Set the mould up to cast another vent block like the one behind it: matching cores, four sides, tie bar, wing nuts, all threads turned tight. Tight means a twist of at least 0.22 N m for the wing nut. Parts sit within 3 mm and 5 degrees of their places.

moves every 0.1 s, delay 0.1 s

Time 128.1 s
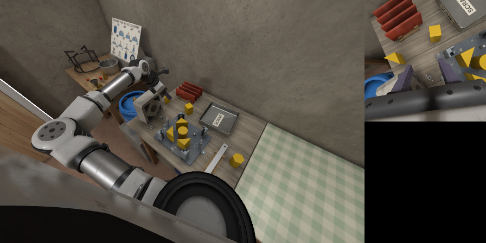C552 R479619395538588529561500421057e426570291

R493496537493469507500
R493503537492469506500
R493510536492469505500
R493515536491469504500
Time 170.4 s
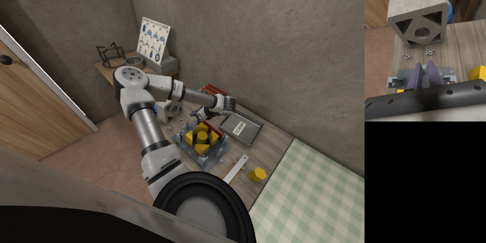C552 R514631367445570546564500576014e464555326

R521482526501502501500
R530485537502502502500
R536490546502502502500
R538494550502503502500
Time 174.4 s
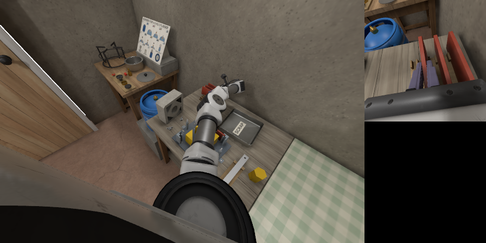C552 R553646437446561559574500568009e528585337

R492466483492510494500
R488472474488515491500
R484477466485519490500
R483481461484522491500
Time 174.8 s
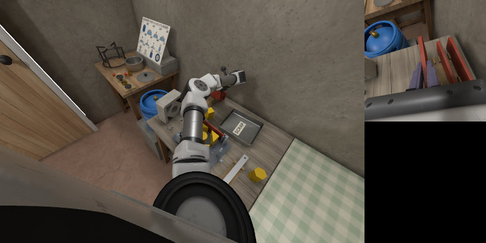C552 R551634431458570558582501558009e508571340

R481486457484524493500
R480489456486525495500
R479492455488525496500
R479493455491526498500
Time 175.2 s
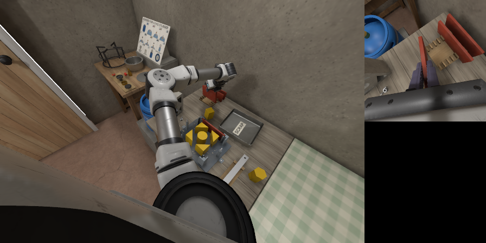C552 R543628415483584551596501529009e479561334

R478494454494526499500
R477495454497527500500
R477497455500527500500
R477499456504527499500e449497457
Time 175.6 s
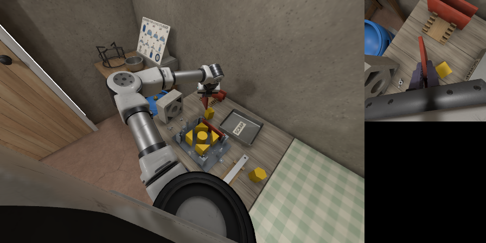C552 R534625396502589546600501494009e457558323

R478500457507526497500
R478501458510526496500
R479502459512525494500
R481503460514525492500
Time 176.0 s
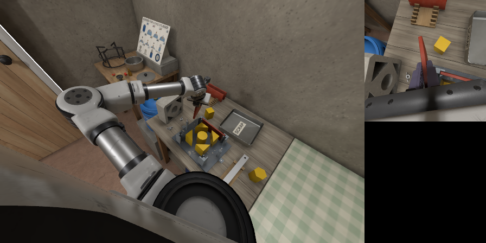C552 R526625381519586548593501463009e436558304

R483506462515523489500e462525430
R485508465514521488500e470523432
R489510474511516489500e481519448
R493512484508510492500e490513468
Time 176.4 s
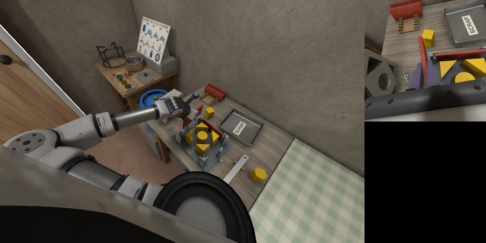C552 R518627364549569553573500432009e420568276

R497510492504505496500e496508485
R499505497e498503494
hold
hold
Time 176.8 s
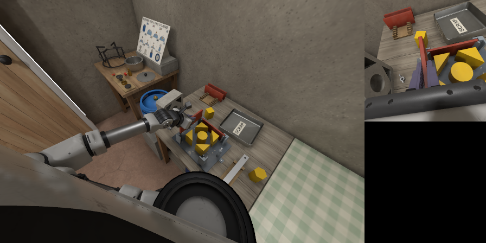C552 R516630359559561553566500425009e418572268

hold
R500501500
R500503500
R500505500
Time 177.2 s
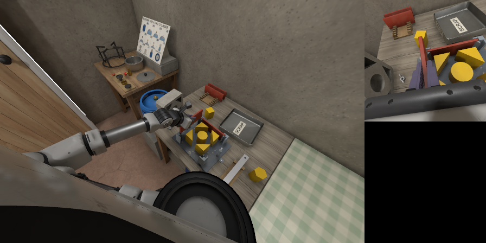C552 R516630359559561553566500425009e418571268

R500506500
R500508500
R499510500
R499513500
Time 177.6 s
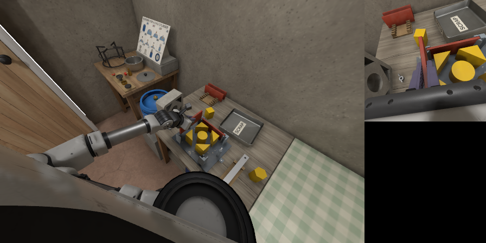C552 R516632359559561553566500425009e417574268

R499516500
R500520501
R500522501
R499522500
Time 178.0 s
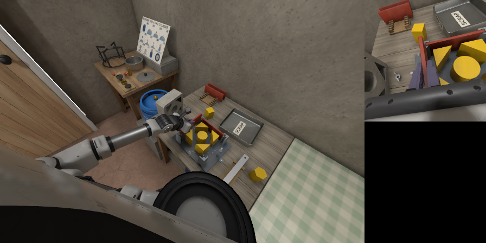C552 R517640359559561553566500425009e417579268

R499520500
R499516500
R500511501
R499507501
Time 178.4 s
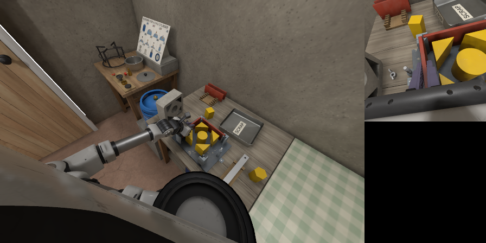C552 R516648359559561552566500425009e418586268

R499505500
hold
hold
R500501501500500500500
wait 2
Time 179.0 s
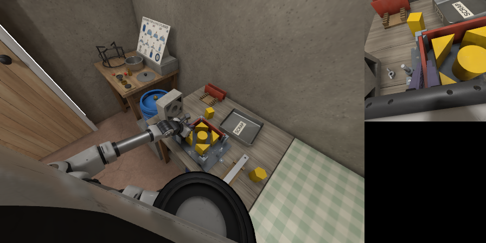C552 R516649359559561552566500425009e418587269

R500500500
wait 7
R500500500500500500510
R500500500500500500505
hold
hold
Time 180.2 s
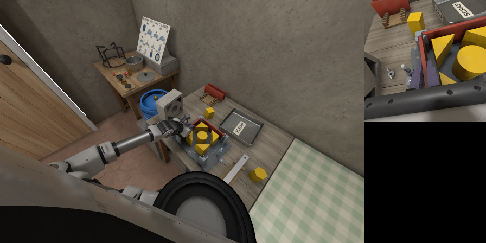C552 R516649359559561552566500425010e418587268

hold
hold
hold
hold
R500490500
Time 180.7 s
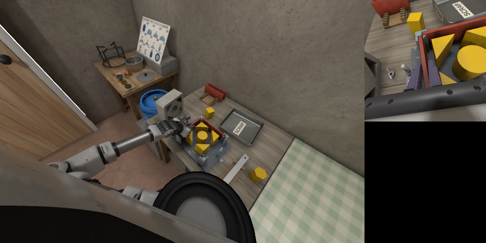C552 R516649359559561552566500425014e418587268

R500477500
R500460500
R500449500
R501441499e501446496
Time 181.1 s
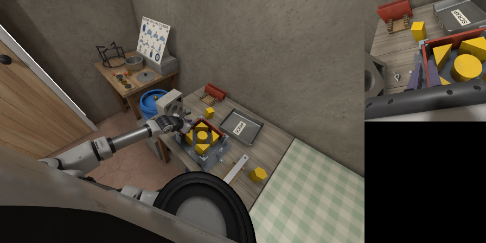C552 R516638359559561552566500425014e418581268

R501441499e504449495
R501451499
R501465500
R501482500
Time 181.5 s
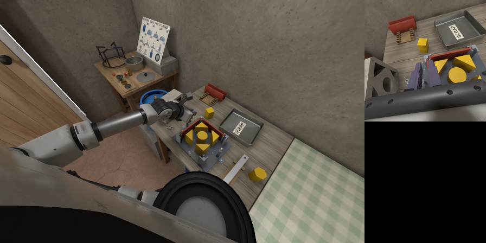C552 R516617359559562552566501425014e418562266

R500493500
hold
hold
hold
B501502500
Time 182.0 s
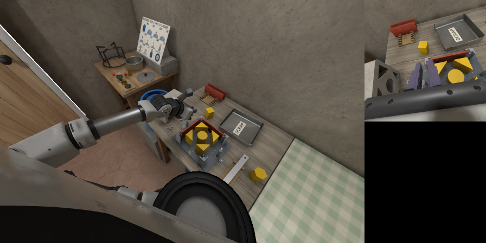C552 R516613359559561552566500425014e419560265

B504507500
B508515500
B513523500
B517531500
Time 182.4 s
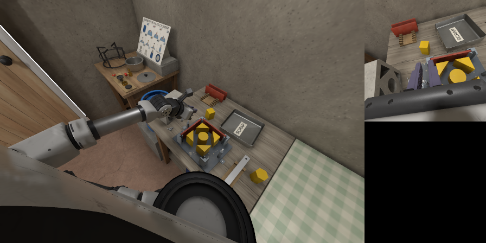C552 R516613359559561553566501425014e418560265

B520536500
B522540500
B523541500
B523541500
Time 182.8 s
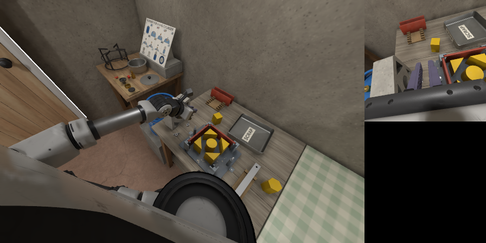C552 R516614359559561552566500425014e419560265

B522539500
B520535500
B517530500
B513524500
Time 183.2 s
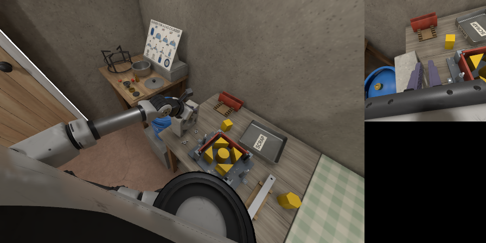C552 R517614359559561552566500425014e419560265

B509516500
B504508500
hold
hold
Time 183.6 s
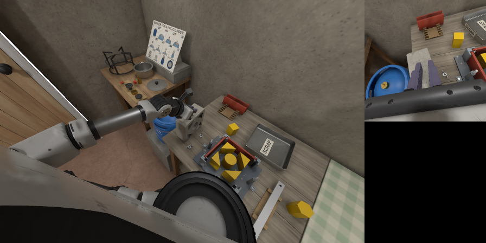C552 R517614359559561552566500425014e419560265

hold
hold
hold
hold
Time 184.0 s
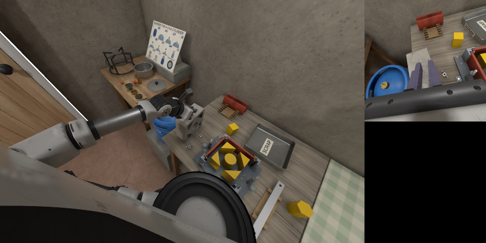C552 R516614359559561552566500425014e419560265

R506493503500497500511
R514487507500493500500e506488516
R526487512500487500500e507503533
R534490517500482500500e510520550
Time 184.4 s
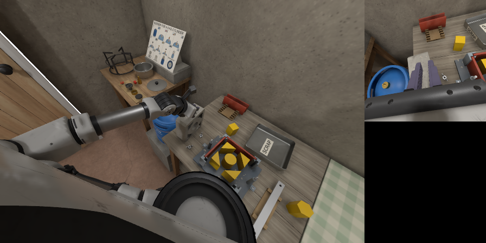C552 R520611361556562556571500429015e420557268

R540493522500478500500e519527568
R544496525500476500500e534522581
R547498525501474499500e549514586
R548500525501473499500
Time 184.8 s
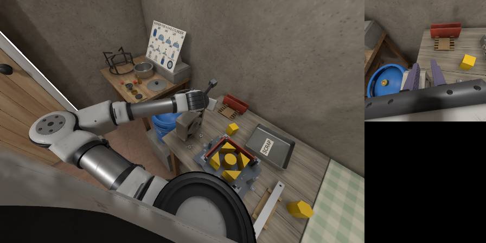C552 R537608369537562569588500453025e428566293

R547503524500473500500
R547505524500474500500
R546507524500474500500
R545509523500474500500
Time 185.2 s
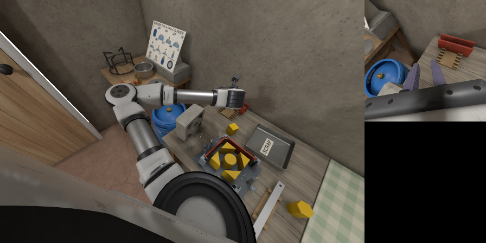C552 R556609379510561578599500488025e455567324

R545511523500474500500
R545514523500474501500e588499523
R544517524500475501500e589491513
R543518524500475500500e586493504
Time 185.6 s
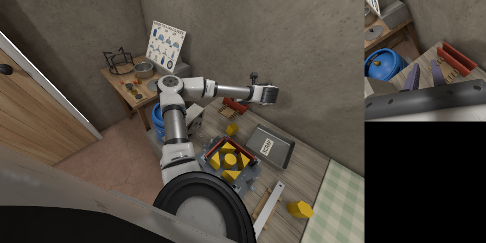C552 R574614388481561577597500524025e490569338

R540521524500475500500e585501496
R537526524500476500500
R531530525500479500500
R523536524500483499500
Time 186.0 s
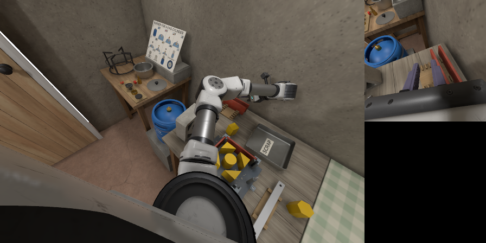C552 R590622398456560567584500555025e525569337

R514536521500487500500
R504533517500492500500
R498524512
R496513507
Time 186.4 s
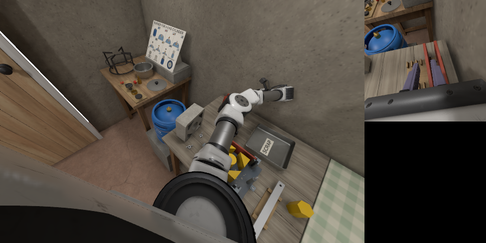C552 R595635405445560559573500568025e548581329

hold
R500501501
hold
R499501501
R497507503499499500500
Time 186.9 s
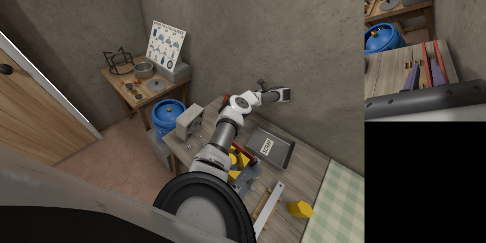C552 R595637406446560559574500568025e548583329

R496515505499499499500
R495522507
R493523508
R493520507
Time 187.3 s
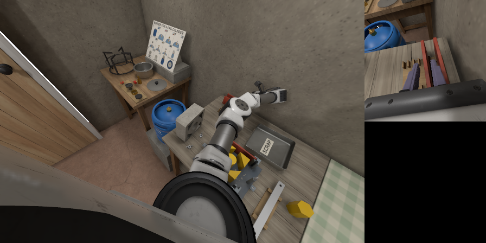C552 R593642408446561558573500568025e549586328

R495515505
R497509503
R499504501
hold
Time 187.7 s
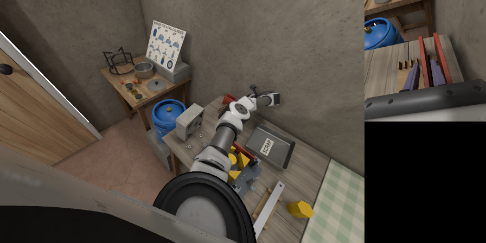C552 R591649410446561558573500568025e550590328

R500500500500500500475
R500500500
hold
hold
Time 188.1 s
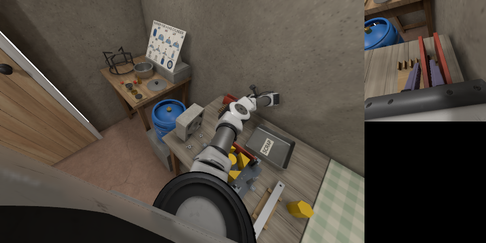C552 R591649410446561558573500568014e550590328

hold
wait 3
R500490500
R500479500499501500500
R499467496499504499500
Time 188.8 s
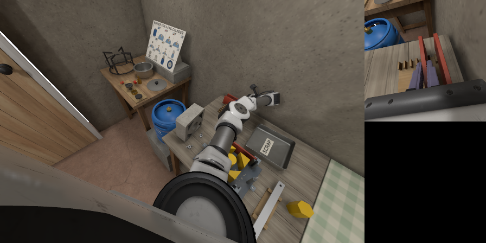C552 R591647410446561558573500568009e549590328

R497464491498508498500
R493467484497514497500
R491474478495519497500
R489480472494524497500
